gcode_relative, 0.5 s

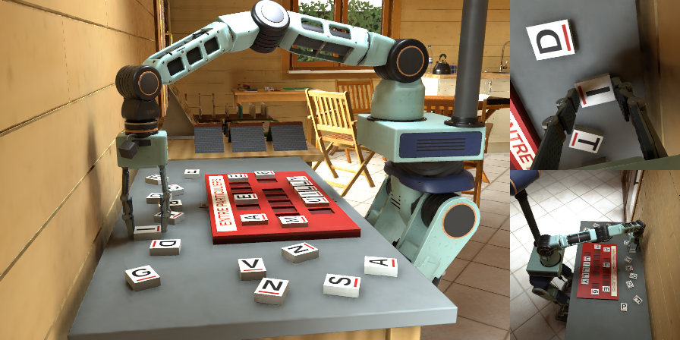R 650 244 21, 0 0 -100, 100 3 0, 53. Base. Camera 550 1231 359, -12 -97 -23, -99 12 0

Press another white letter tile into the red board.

G91 G1 X-0.8 Y-0.6 Z20.7 A0.0 B0.0 C0.0 S43.9
